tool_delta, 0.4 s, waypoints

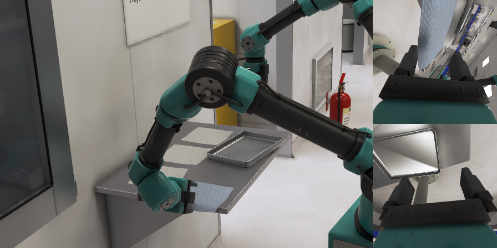R 220 573 2028, 0 100 0, 57 0 82, 94. L -36 737 1504, 38 47 80, 21 -88 42, 64. Camera 773, -2 32 95, 100 5 0

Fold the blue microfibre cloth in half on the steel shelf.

R500500500 L498477523460500500500
